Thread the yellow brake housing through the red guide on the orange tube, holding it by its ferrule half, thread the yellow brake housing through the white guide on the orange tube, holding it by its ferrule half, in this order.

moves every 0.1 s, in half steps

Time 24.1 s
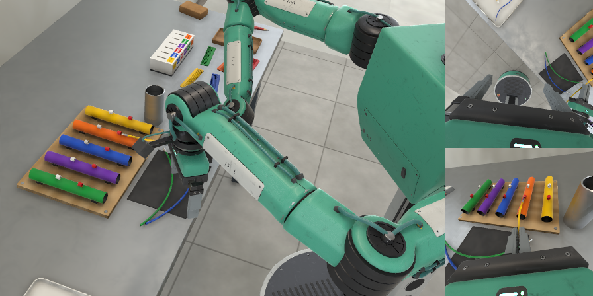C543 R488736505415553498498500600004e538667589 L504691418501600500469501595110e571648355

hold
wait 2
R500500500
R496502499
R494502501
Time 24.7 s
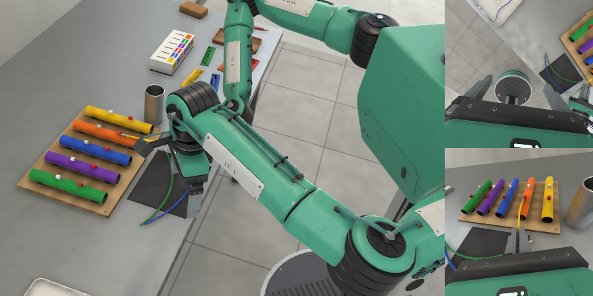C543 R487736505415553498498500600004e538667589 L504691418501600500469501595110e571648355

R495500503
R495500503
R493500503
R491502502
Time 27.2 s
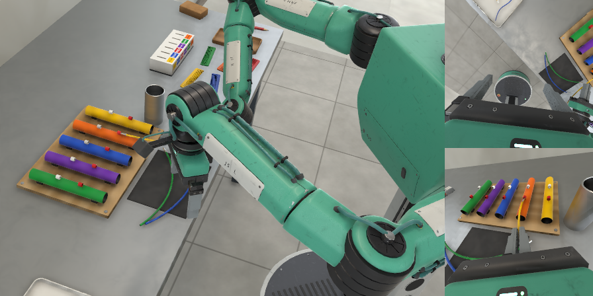C543 R486736506415552498497500600004e538668590 L504691418501600500469501595110e571648355

R495500503
R495500503
R495500503
R493500503500500498500
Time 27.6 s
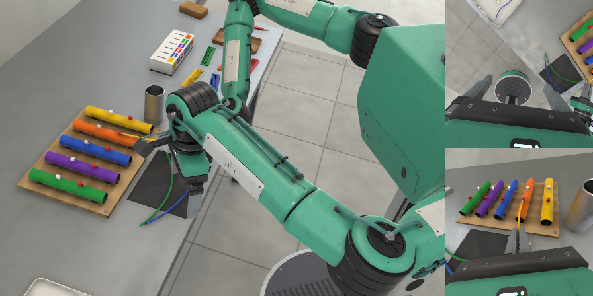C543 R485736507415552498497500600004e538667590 L504691418501600500469501595110e571648355

R491500502501498496500
R491500502499498496500
R491500502499498496500
R491502504501498496500
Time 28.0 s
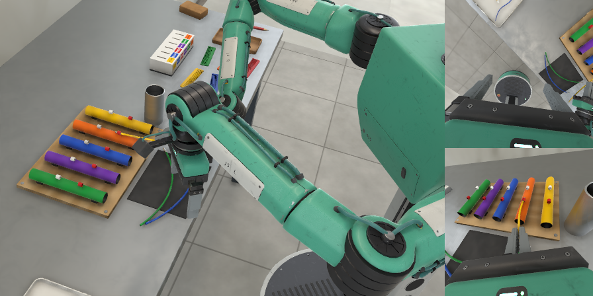C543 R483736507416555497496501600004e539666591 L504691418501600500469501595110e571648355

R491502504501498496500
R493502503501498494500
R491500502501498494500
R491500502501498496500
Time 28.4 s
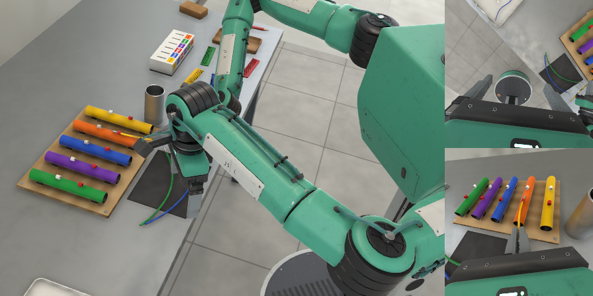C543 R481736508419558496495500600004e540665592 L504691418501600500469501595110e571648355

R491500502501498496500
R491502502499498494500
R491502504
R493502505501498496500
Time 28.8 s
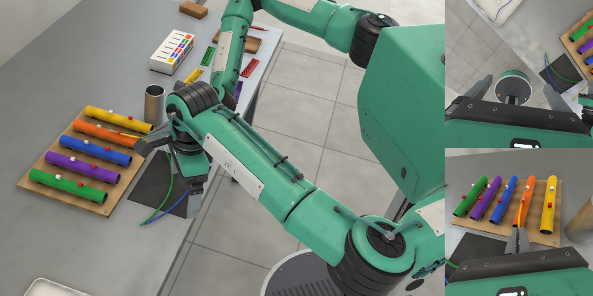C543 R479736508421561495494500600004e540664593 L504691418501600500469501595110e571648355

R493500503501498494500
R491500502501498494500
R491500502501498496500
R491502504501498496500
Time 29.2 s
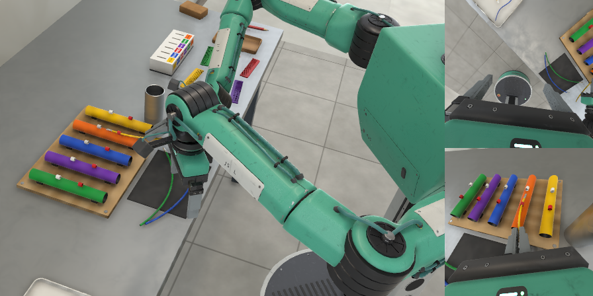C543 R476736509423564494492500600004e540663593 L504691418501600500469501595110e571648355

R491502502501498494500
R493500503
R496500501500498498500
hold
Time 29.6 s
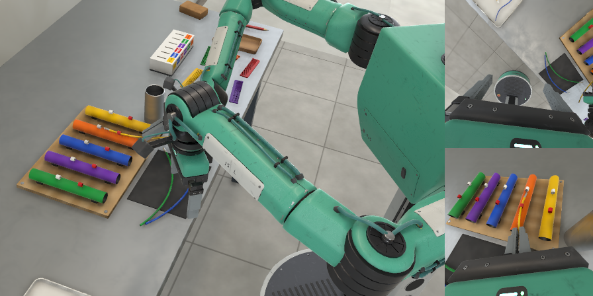C543 R475736510425566493491500600004e541662593 L504691418501600500469501595110e571648355

hold
hold
R499500504500496498500
R495500505501494496500
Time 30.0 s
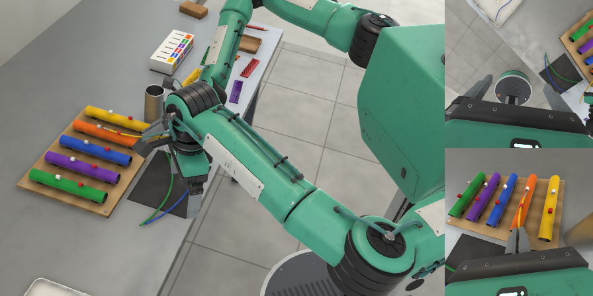C543 R474736510426567492489500599004e541662594 L504691418501600500469501595110e571648355

R497500506500494498500
hold
hold
hold
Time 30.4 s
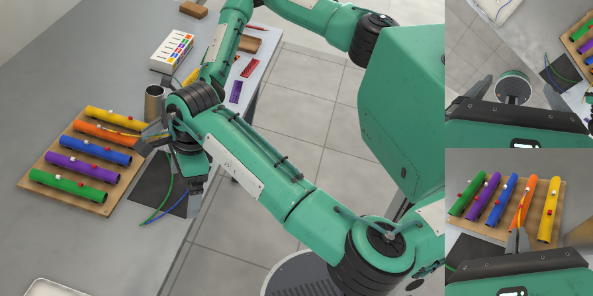C543 R474736511426567491487500599004e542661595 L504691418501600500469501595110e571648355

hold
R500500498
R498500498500502500500
R496500499500504498500
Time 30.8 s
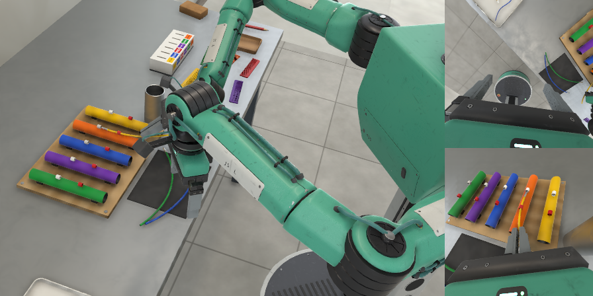C543 R473736511426567491488500599004e542661595 L504691418501600499469501595110e571648355

R494502499500504498500
R492500500
R494500501500502500500
R494500501500504500500
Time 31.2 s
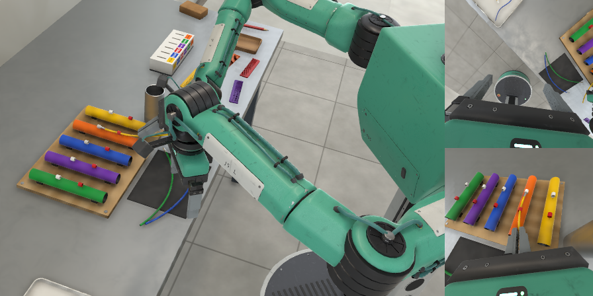C543 R471736511427568493490500600004e541661594 L504691418501600499469501595110e571648355

R494502501500504500500
R492502500500506502500
R490500500499506504500
R490500500500508502500
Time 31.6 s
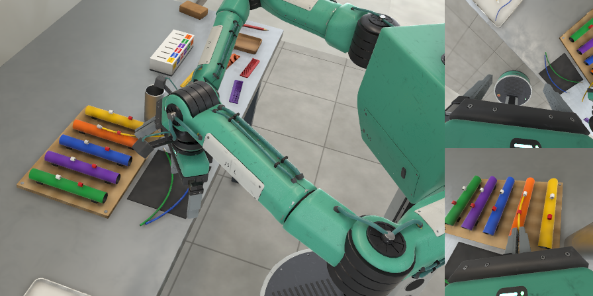C543 R469736511426567496494500600004e539662592 L504691418501600499469501595110e571648355

R490500498500506502500
R490500498502506502500
R490500500501508504500
R490498500499508504500
